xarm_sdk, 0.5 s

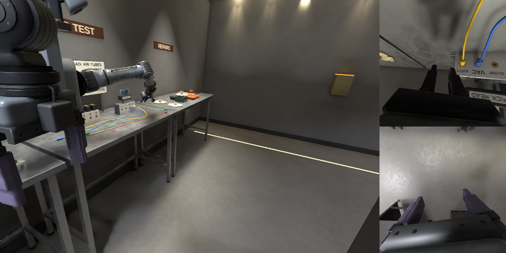R 531 -408 297, 0 0 -100, 0 100 0, 94. L 38 897 110, -60 40 -70, -55 -83 0, 30. Base. Camera 776 -585 470, -17 92 -35, 98 20 7
right.set_servo_cartesian([530.9, -408.1, 297.1, -180.0, 0.0, -180.0])
right.set_gripper_position(850)
left.set_servo_cartesian([37.9, 896.8, 109.6, -179.8, 45.8, -33.3])
left.set_gripper_position(272)
base.move(0.0, 0.0, 0.0)

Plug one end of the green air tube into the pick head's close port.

right.set_servo_cartesian([530.7, -408.0, 297.1, -180.0, 0.0, -180.0])
left.set_servo_cartesian([98.8, 940.0, 116.0, -180.0, 45.7, -54.0])
base.move(-0.1, 0.0, 0.0)
